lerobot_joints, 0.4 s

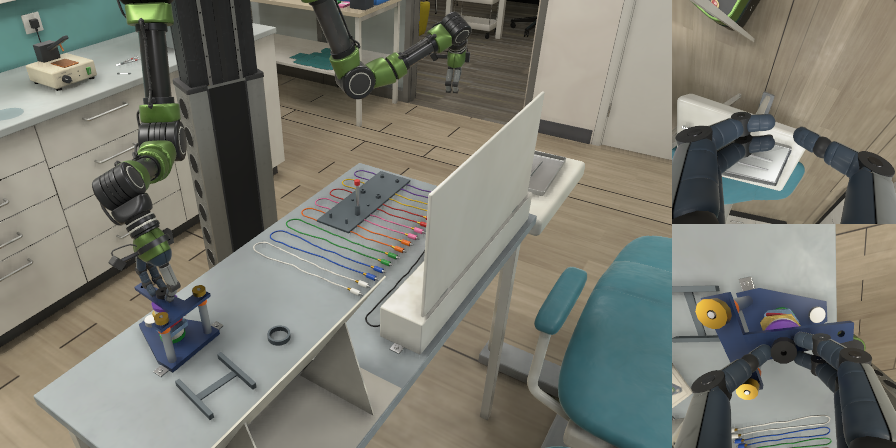R joints 31 13 94 28 -79 135, 541 -442 134, -1 0 -100, -96 -26 1, 23, tips 0 -22 144, 12 19 146, -12 17 145. L joints 74 13 102 -30 -89 -134, 162 709 181, 0 0 -100, -60 80 -1, 17, tips 0 18 130, 12 -17 131, -12 -16 130. Torso joints 756. Base. Camera 1532 -634 909, -71 44 -55, 55 84 -3
{"right_j1.pos": 31.3, "right_j2.pos": 13.3, "right_j3.pos": 94.1, "right_j4.pos": 27.9, "right_j5.pos": -79.3, "right_j6.pos": 135.1, "right_grip.pos": 19, "right_thumb_x.pos": 0.0, "right_thumb_y.pos": -22.1, "right_thumb_z.pos": 144.2, "right_index_x.pos": 11.5, "right_index_y.pos": 19.4, "right_index_z.pos": 146.2, "right_middle_x.pos": -11.5, "right_middle_y.pos": 17.4, "right_middle_z.pos": 145.2, "left_j1.pos": 74.2, "left_j2.pos": 13.3, "left_j3.pos": 102.1, "left_j4.pos": -30.4, "left_j5.pos": -88.8, "left_j6.pos": -134.1, "left_grip.pos": 14, "left_thumb_x.pos": 0.0, "left_thumb_y.pos": 17.8, "left_thumb_z.pos": 129.7, "left_index_x.pos": 11.5, "left_index_y.pos": -17.1, "left_index_z.pos": 131.3, "left_middle_x.pos": -11.5, "left_middle_y.pos": -15.9, "left_middle_z.pos": 130.2, "t1.pos": 756.3, "forward.pos": 0.0, "left.pos": 0.0, "turn_left.pos": 0.0}

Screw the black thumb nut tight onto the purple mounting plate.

{"right_j1.pos": 33.6, "right_j2.pos": 22.6, "right_j3.pos": 80.6, "right_j4.pos": 41.5, "right_j5.pos": -107.2, "right_j6.pos": 90.3, "right_grip.pos": 4, "right_thumb_x.pos": 0.0, "right_thumb_y.pos": -6.3, "right_thumb_z.pos": 138.2, "right_index_x.pos": 11.5, "right_index_y.pos": 6.1, "right_index_z.pos": 141.2, "right_middle_x.pos": -11.5, "right_middle_y.pos": 6.6, "right_middle_z.pos": 141.3, "left_j1.pos": 74.2, "left_j2.pos": 13.3, "left_j3.pos": 102.1, "left_j4.pos": -30.4, "left_j5.pos": -88.8, "left_j6.pos": -134.1, "left_grip.pos": 14, "left_thumb_x.pos": 0.0, "left_thumb_y.pos": 17.3, "left_thumb_z.pos": 129.7, "left_index_x.pos": 11.5, "left_index_y.pos": -17.6, "left_index_z.pos": 131.2, "left_middle_x.pos": -11.5, "left_middle_y.pos": -16.0, "left_middle_z.pos": 130.2, "t1.pos": 756.3, "forward.pos": 0.0, "left.pos": -0.1, "turn_left.pos": 0.0}
